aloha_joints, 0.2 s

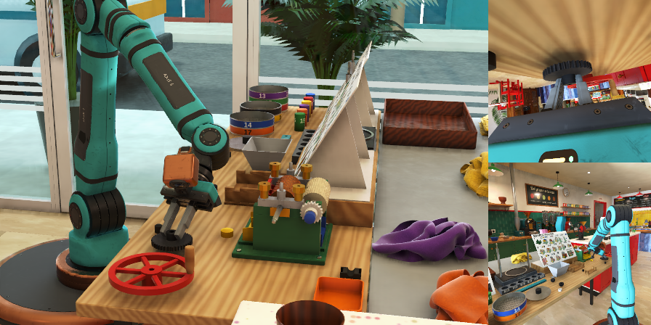R joints 43 3 120 -65 51 106, 422 -551 822, -23 -75 -62, 96 -30 0, 24. Base. Camera 762 -1933 1414, -13 95 -30, 99 14 1
[0.749, 0.059, 2.102, -1.143, 0.892, 1.852, 0.22, 0.000, 0.000, 0.000]

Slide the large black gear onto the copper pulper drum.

[0.771, 0.033, 2.045, -0.991, 0.866, 1.682, 0.00, 0.000, 0.000, 0.000]
